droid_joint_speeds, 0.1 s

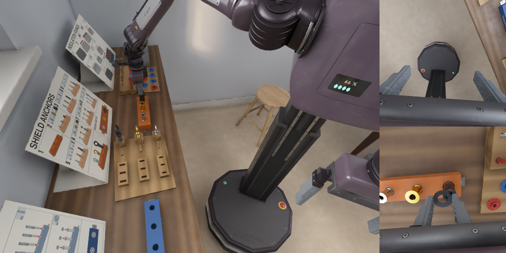R joints 60 114 -137 68 -17 32 -62, -46 -727 110, 1 0 -100, -82 -58 -1, 31. L joints 153 -1 -131 115 -27 43 -154, 375 -19 385, 0 0 -100, 0 -100 0, 110. Torso joints 822. Base. Camera 593 -226 730, -63 -22 -75, -39 92 5

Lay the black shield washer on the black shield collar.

[0.16, -0.05, -0.23, -0.13, 0.09, 0.06, 0.03, 1.00, 0.00, 0.00, 0.00, 0.00, 0.00, 0.00, 0.00, 0.00, 0.000, 0.000, 0.000, 0.00]
